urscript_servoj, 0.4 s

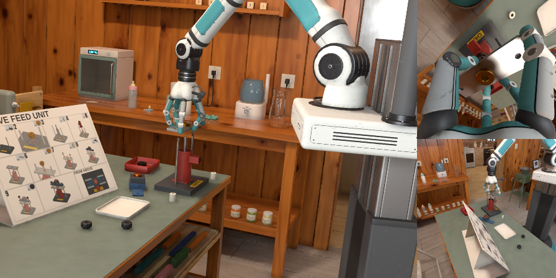R joints 36 35 102 0 42 -18, 497 -313 217, 0 0 -100, 95 -30 0, 55, tips 0 -37 147, 89 -29 145, 20 28 146, -20 28 146, -91 -30 145. Torso joints 810. Camera 313 1421 565, 6 -97 -22, -99 -7 8
servoj([0.6225, 0.6164, 1.7869, 0.0030, 0.7392, -0.3168])
rq_move(167)
set_thumb([0.000, -0.037, 0.147])
set_index([0.089, -0.029, 0.145])
set_middle([0.020, 0.028, 0.146])
set_ring([-0.020, 0.028, 0.146])
set_little([-0.091, -0.030, 0.145])
set_torso([0.810])

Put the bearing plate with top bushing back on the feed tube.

servoj([0.6440, 0.6412, 1.7731, 0.0004, 0.7273, -0.3689])
rq_move(191)
set_thumb([0.000, -0.009, 0.133])
set_middle([0.020, 0.007, 0.139])
set_ring([-0.018, 0.004, 0.137])
